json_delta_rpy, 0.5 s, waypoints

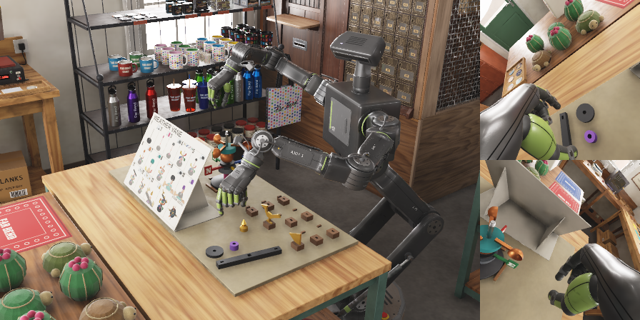R 498 -257 279, 2 -4 -100, 98 21 1, 8, tips 15 30 124, 15 63 126, 7 43 75, -10 40 66, -21 39 59. L 627 335 163, -1 -1 -100, -94 -33 1, 44, tips 15 -7 124, 15 -87 126, 6 -44 74, -10 -40 66, -21 -39 60. Base. Camera 1053 1734 1008, -28 -86 -42, -95 31 0

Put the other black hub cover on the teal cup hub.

{"right": {"position": {"x": -15.1, "y": -66.6, "z": 30.0}, "rotation": {"roll": 2.0, "pitch": 1.6, "yaw": -2.2}, "thumb": {"thumb_x": 0.1, "thumb_y": -0.4, "thumb_z": 0.0}, "index": {"index_x": -0.2, "index_y": -0.1, "index_z": 0.0}, "middle": {"middle_x": 0.0, "middle_y": -0.1, "middle_z": 0.0}, "ring": {"ring_x": -0.1, "ring_y": 0.1, "ring_z": -0.3}, "little": {"little_x": 0.3, "little_y": -0.1, "little_z": 0.1}}, "left": {"position": {"x": 56.2, "y": 5.0, "z": -104.0}, "rotation": {"roll": 0.3, "pitch": -0.4, "yaw": 11.6}, "thumb": {"thumb_x": 0.1, "thumb_y": 0.3, "thumb_z": 0.0}, "index": {"index_x": 0.0, "index_y": -0.2, "index_z": 0.0}, "middle": {"middle_x": 0.0, "middle_y": 0.2, "middle_z": -1.0}, "ring": {"ring_x": 0.2, "ring_y": 0.0, "ring_z": -0.5}, "little": {"little_x": 0.3, "little_y": 0.0, "little_z": 0.1}}, "base": {"forward": 0.0, "left": -0.1, "turn_left": 0.0}}
